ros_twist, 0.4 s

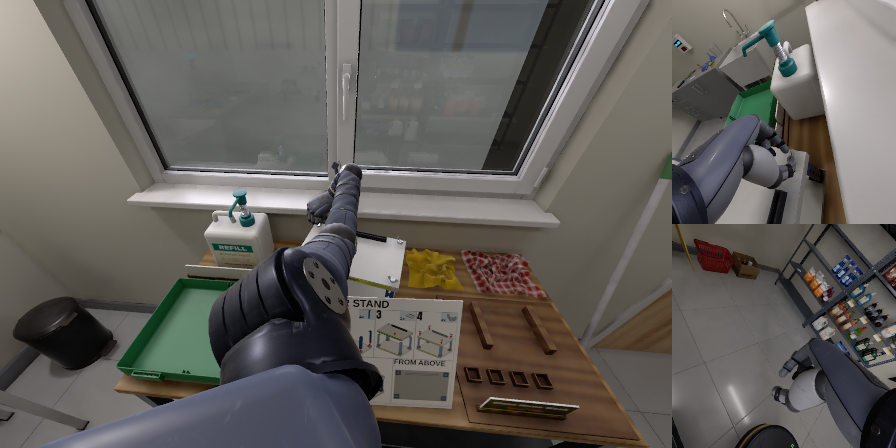R 588 -104 307, 0 -1 -100, 13 -99 1, 7, tips 15 31 125, 16 62 125, 6 44 75, -9 41 66, -21 39 59. L 239 792 223, -1 13 -99, 100 0 -1, 6, tips 14 -32 124, 15 -62 125, 6 -43 74, -10 -40 66, -22 -39 59. Base. Head 72 39. Camera 77 82 796, 24 74 -63, 95 -31 0

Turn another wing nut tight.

right_twist: {linear: {x: 0.000, y: 0.000, z: 0.000}, angular: {x: 0.00, y: 0.00, z: 0.00}}
right_gripper: {position: 0.007}
right_thumb: {thumb_x: 0.000, thumb_y: 0.000, thumb_z: 0.000}
right_index: {index_x: 0.000, index_y: 0.000, index_z: 0.000}
right_middle: {middle_x: 0.000, middle_y: 0.000, middle_z: 0.000}
right_ring: {ring_x: 0.000, ring_y: 0.000, ring_z: 0.000}
right_little: {little_x: 0.000, little_y: 0.000, little_z: 0.000}
left_twist: {linear: {x: 0.001, y: 0.003, z: -0.017}, angular: {x: -0.01, y: 0.00, z: -1.54}}
left_gripper: {position: 0.006}
left_thumb: {thumb_x: 0.000, thumb_y: 0.000, thumb_z: 0.000}
left_index: {index_x: 0.000, index_y: 0.000, index_z: 0.000}
left_middle: {middle_x: 0.000, middle_y: 0.000, middle_z: 0.000}
left_ring: {ring_x: 0.000, ring_y: 0.000, ring_z: 0.000}
left_little: {little_x: 0.000, little_y: 0.000, little_z: 0.000}
cmd_vel: {linear: {x: 0.000, y: 0.000}, angular: {z: 0.000}}
head: {pan: 0.00, tilt: 0.00}
